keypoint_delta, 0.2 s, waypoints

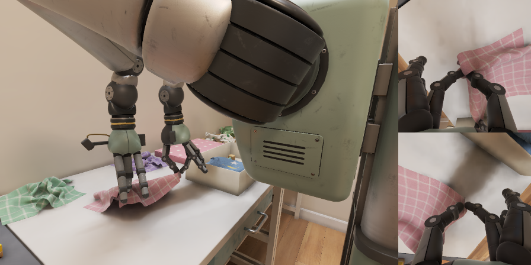R -51 255 675, 14 99 0, 99 -14 -6, 0, tips 0 -10 145, 23 77 145, 0 7 147, -23 84 143. L -175 254 530, 7 99 -12, -51 14 85, 0, tips 0 11 144, 23 -78 145, 0 -6 147, -23 -88 141. Base. Camera 352, 1 19 98, 100 -5 0

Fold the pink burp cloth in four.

R511512490507500498507499497t500516492i500501500m500475486r500505496 L510511492504500497505499498t500486494i500500500m500523486r500500500 B500500500
